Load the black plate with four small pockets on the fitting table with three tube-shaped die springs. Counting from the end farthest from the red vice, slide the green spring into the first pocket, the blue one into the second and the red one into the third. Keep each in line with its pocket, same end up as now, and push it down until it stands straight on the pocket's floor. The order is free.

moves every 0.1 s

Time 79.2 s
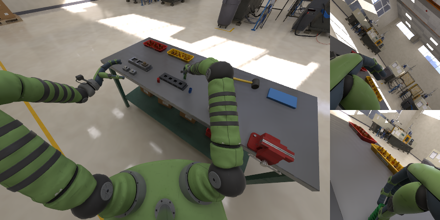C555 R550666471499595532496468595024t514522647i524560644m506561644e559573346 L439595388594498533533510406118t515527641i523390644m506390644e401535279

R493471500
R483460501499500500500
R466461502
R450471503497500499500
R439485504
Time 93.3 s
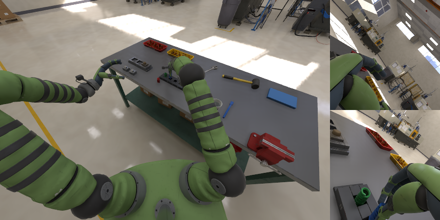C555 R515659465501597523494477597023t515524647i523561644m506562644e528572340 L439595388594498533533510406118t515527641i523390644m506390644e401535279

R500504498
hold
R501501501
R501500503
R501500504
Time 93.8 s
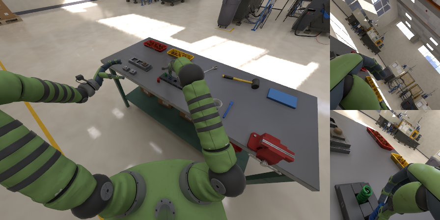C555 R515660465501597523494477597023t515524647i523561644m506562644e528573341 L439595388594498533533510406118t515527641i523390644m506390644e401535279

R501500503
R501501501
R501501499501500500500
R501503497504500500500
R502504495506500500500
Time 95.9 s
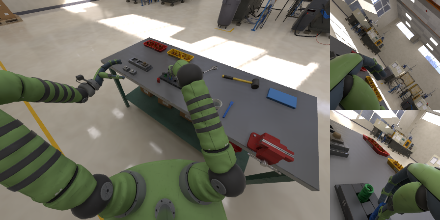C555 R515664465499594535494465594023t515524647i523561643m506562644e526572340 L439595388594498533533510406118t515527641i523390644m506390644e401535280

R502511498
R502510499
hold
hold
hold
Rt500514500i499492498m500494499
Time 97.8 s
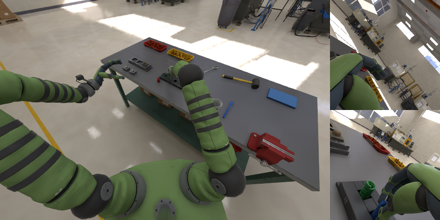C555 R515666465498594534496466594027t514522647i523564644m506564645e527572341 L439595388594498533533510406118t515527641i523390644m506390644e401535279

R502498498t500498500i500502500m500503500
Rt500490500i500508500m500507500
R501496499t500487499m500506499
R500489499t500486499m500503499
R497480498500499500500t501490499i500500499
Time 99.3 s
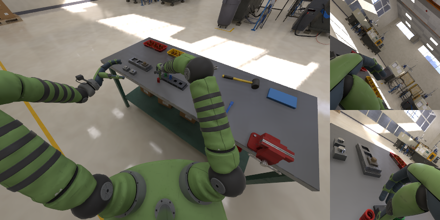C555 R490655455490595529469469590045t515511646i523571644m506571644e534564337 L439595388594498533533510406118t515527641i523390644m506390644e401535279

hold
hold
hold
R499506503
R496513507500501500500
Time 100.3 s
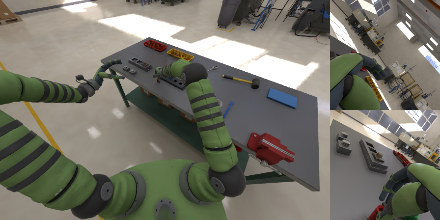C555 R487665458490595529468469590045t515511646i523571644m506571644e532572342 L439595388594498533533510406118t515527641i523390644m506390644e401535279

R501504499
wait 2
R501499499
hold
Rt500506501i500494500m500494500
Rt500512501i500488500m500488500
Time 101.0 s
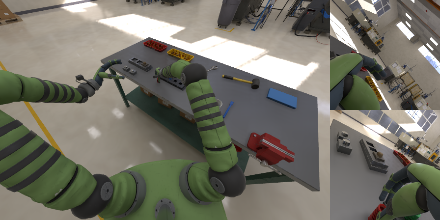C555 R487666458490595530468469590043t515512646i523570644m506570644e532573342 L439595388594498533533510406118t515527641i523390644m506390644e401535279

Rt500512500i500488500m500487500
Rt500510500i500494500m500494500
Rt500498500m500499499
Rt500504501i499496498m500497498
Rt500509500i499492496m500495497
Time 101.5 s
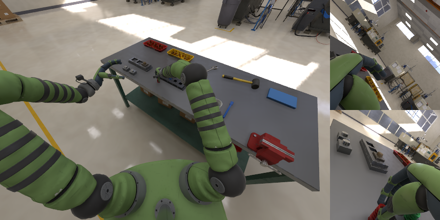C555 R487666458490595530468469589026t515520647i523560644m506561644e532573342 L439595388594498533533510406118t515527641i523390644m506390644e401535279

Rt500515500i499491496
R501494499t501511500i499493498
R501485499t501507500i499495498
R501472499500501500500
R502458499500503500500i499494498
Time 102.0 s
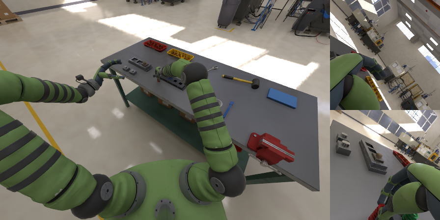C555 R487663458490595529468469590024t515521647i523560644m506561644e532571341 L439595388594498533533510406118t515527641i523390644m506390644e401535279

R509450499499505500500
R522449498498508500500
R537459498498509499500t501509500i499493498
R550474497498510499500t501511500m500495498
R558486497498510499500t501512500i498492497
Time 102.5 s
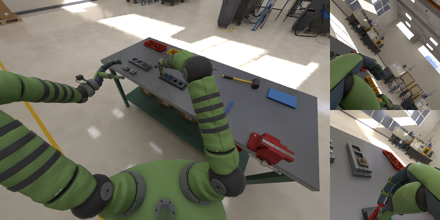C555 R496646457493596528477471593024t515522647i524560644m506561644e532561334 L439595388594498533533510406118t515527641i523390644m506390644e401535279

R562494497497511499500i498491497
R562501497497511499500m500494498
R561508497498511499500
R551518497498509499500t501507501i499494498m500496498
R536526498499507499500
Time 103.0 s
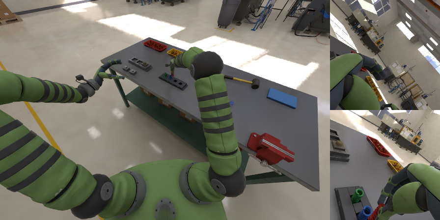C555 R521647456498597526491474596024t515522647i523560644m506561644e538557333 L439595388594498533533510406118t515527641i523390644m506390644e401535279

R520530498
R508527499
R503519499500501500500
R501510499
hold
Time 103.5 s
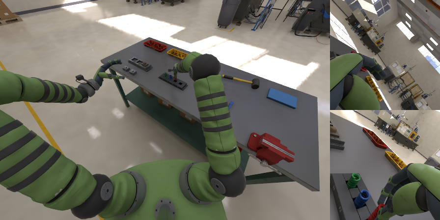C555 R526657456500597525495475597024t515522647i523560644m506561644e537561336 L439595388594498533533510406118t515527641i523390644m506390644e401535279

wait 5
R500499499
hold
hold
R500502500497500500500
R501506500495499500500
R501508500495499500500t500507500m500497499
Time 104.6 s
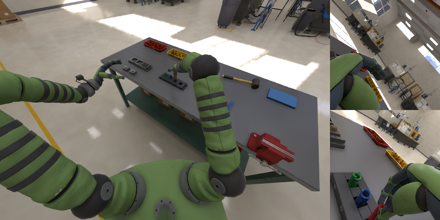C555 R526658456500597523495477597024t515522647i523560644m506561644e537562337 L439595388594498533533510406118t515527641i523390644m506390644e401535279

R501507500
R501504500
hold
R500500501
R500500502
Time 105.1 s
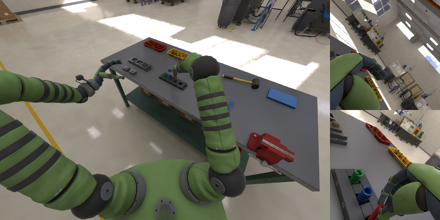C555 R526660457499598520494480598024t515522647i523560644m506561644e538563338 L439595388594498533533510406118t515527641i523390644m506390644e401535279

R500500503
R501500503
R501501502
R501502500502500500500
R501503497504500501500t501509500
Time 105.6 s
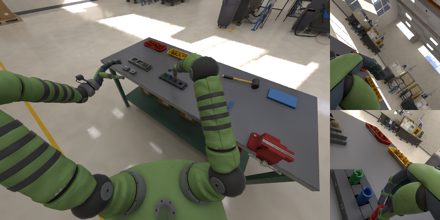C555 R526661458499598520494480598024t515521647i523559644m506561644e539564339 L439595388594498533533510406118t515527641i523390644m506390644e401535279

R501504494506500501500t501511500i499494498m500496498
R502505493508500501500t501513500i499493497m500495498
R502505492509500501500t501512500i499492497
hold
R501503495
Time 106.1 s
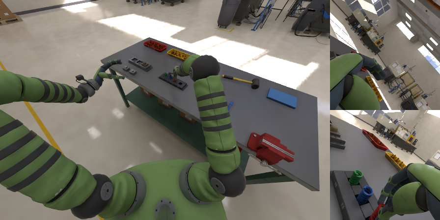C555 R526661456498595530494470595023t515522647i523560644m506561644e538562337 L439595388594498533533510406118t515527641i523390644m506390644e401535279

hold
hold
hold
R501503499
R502505498501500502500
R503507498502500504500
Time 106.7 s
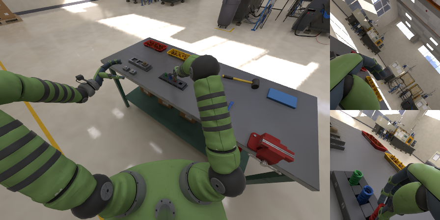C555 R526662456498595531494469595023t515522647i523560644m506561644e538562337 L439595388594498533533510406118t515527641i523390644m506390644e401535279

R504508497
R503509498
R502509498500500501500
R501511498
R502511498
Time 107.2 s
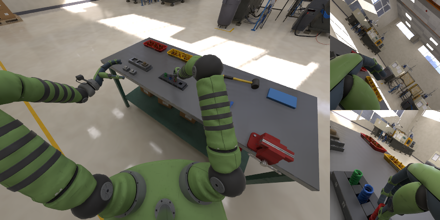C555 R526663456494594533496466594023t515522647i523560644m506561644e541562338 L439595388594498533533510406118t515527641i523390644m506390644e401535280

R501511499
R502510499
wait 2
R501507499t502508500i499494498m500496498
R501505499t501503500i500498499m500499499
R501504499t500499500i500501500m500501500
R501503499t500499500i500501500m500501500
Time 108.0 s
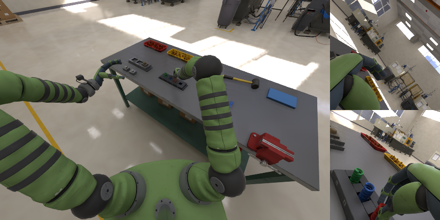C555 R526665456494594533496466594025t515522647i523561644m506562644e541563339 L439595388594498533533510406118t515527641i523390644m506390644e401535280

R501502499t500498500i500502500m500502500
R502500499t500498500i500502500m500502500
Rt500495500i500506500m500506500
R501496499t500487499i500511500m500510500
R501490499t500480498i500515500m500514500
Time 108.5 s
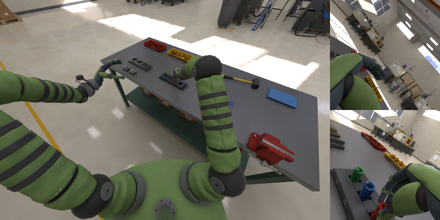C555 R526665456495594533496467594039t515515647i523568644m506569644e541563338 L439595388594498533533510406118t515527641i523390644m506390644e401535279

R501480499t500476496i500515500m500514500
R502465498
R504453498t500497499
R512445494t500505501
R523444491
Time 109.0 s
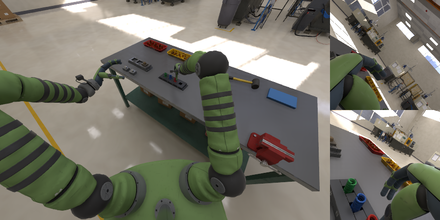C555 R527652455495594533496467594072t515496644i523582644m506583644e543556333 L439595388594498533533510406118t515527641i523390644m506390644e401535279

R538450486
R549458483
R556466480
R557470480
R553474481
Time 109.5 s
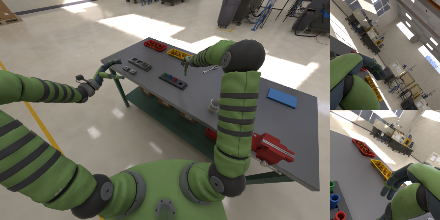C555 R546635449495594533496467594070t515498645i523583644m506583644e560544324 L439595388594498533533510406118t515527641i523390644m506390644e401535279

R547477483
R537482486
R528486489
R516491493
R508495496
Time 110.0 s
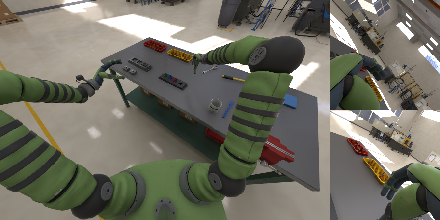C555 R561628444495594533496467594070t515498645i523583644m506583644e573541317 L439595388594498533533510406118t515527641i523390644m506390644e401535279

R502498498
hold
hold
hold
hold
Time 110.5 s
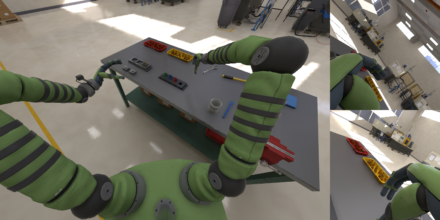C555 R561628444495594533496467594070t515498645i523583644m506583644e574540316 L439595388594498533533510406118t515527641i523390644m506390644e401535279

hold
hold
hold
hold
hold
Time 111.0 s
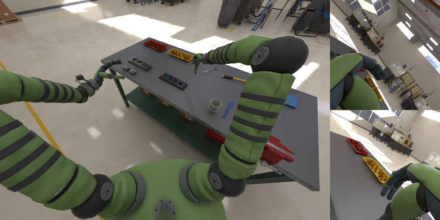C555 R561628444495594533496467594070t515498645i523583644m506583644e574540316 L439595388594498533533510406118t515527641i523390644m506390644e401535279

done
